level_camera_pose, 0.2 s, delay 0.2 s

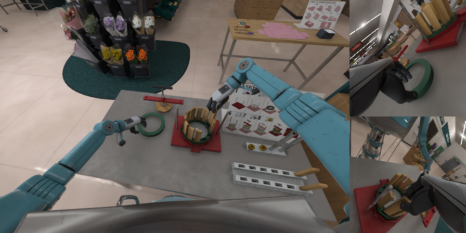R 203 494 419, -3 100 -2, -93 -3 -37, 7, tips 15 35 124, 24 57 126, 6 57 125. L -200 642 397, 15 97 18, -62 23 -75, 36, tips 15 -22 124, 24 -72 125, 7 -72 125. Base. Head -3 53. Camera 695, 0 80 60, 100 0 0
R551624355497600498407497463007t500500500i500500500m500500500 L450661349515597518438523425036t500500500i500500500m500500500 B500500500 E500500

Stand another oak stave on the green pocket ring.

R550627355497600498407496464000t501514496i498492497m500493497 L450660349515597518438523425036
